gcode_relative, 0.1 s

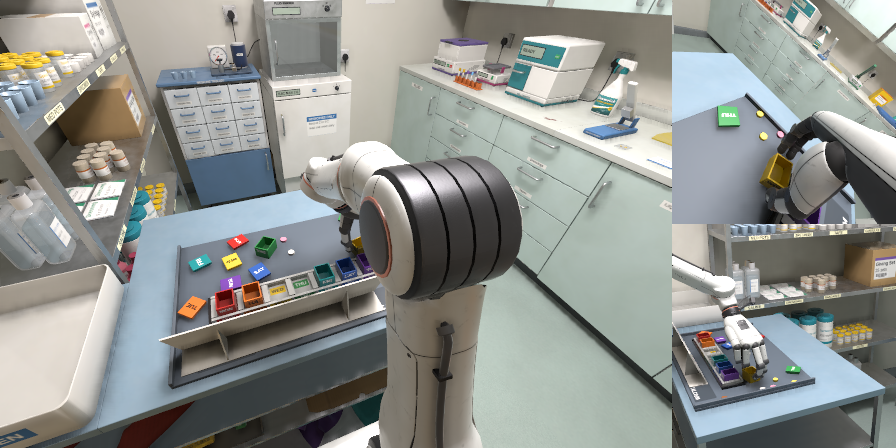R 588 -161 49, 0 0 -100, 23 -97 0, 64, tips 21 24 177, 34 109 178, 9 109 178, -14 57 94, -30 56 84. Base. Camera 22 127 632, 72 -27 -64, -34 -94 0

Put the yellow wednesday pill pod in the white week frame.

G4 P0
